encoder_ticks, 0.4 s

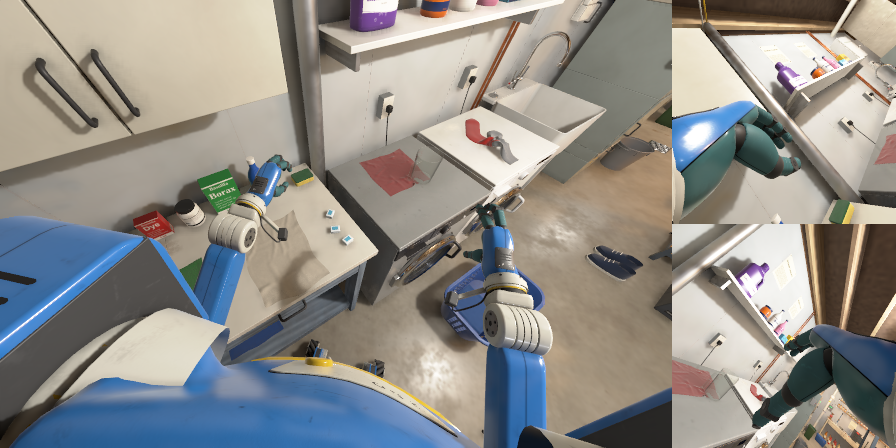R joints -23 9 -5 137 4 -25 4, 490 -217 1214, 79 4 -62, 62 3 79, 96, tips 15 -12 123, 21 106 124, 4 106 125. L joints -15 12 3 134 9 -30 6, 526 273 1235, 79 0 -62, -62 -1 -79, 26, tips 15 -26 125, 21 -67 126, 4 -67 125. Torso joints 874. Base. Head 15 54. Camera 123 22 1654, 56 15 -81, 27 -96 0
1790,2147,1989,3604,2089,1764,2096,96,15,-12,123,21,106,124,4,106,125,1879,2184,2084,3569,2147,1705,2111,26,15,-26,125,21,-67,126,4,-67,125,874,0,0,2048,2223,2667

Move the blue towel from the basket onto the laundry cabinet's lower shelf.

1787,2146,1988,3605,2087,1765,2095,96,15,-12,123,21,106,124,4,106,125,1877,2185,2085,3571,2148,1705,2111,27,15,-26,125,21,-67,126,4,-68,125,874,22,-45,1890,2224,2667
